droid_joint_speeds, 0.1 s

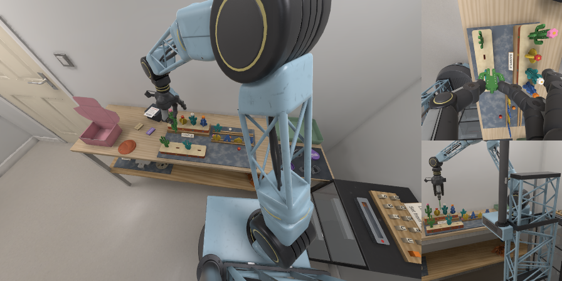R joints -37 24 8 97 -5 59 58, 544 451 1109, 1 -1 -100, 98 -19 1, 18, tips 0 -22 175, 30 100 175, 0 20 177, -30 100 175. Torso joints 508. Camera 13 209 1650, 59 4 -81, 7 -100 0

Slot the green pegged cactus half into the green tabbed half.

[-0.12, 0.24, 0.26, -0.34, -0.16, 0.13, 0.08, 0.97, 0.000, 0.000, 0.000, 0.000, 0.000, 0.000, 0.000, 0.000, 0.000, 0.000, 0.000, 0.000, -0.001]
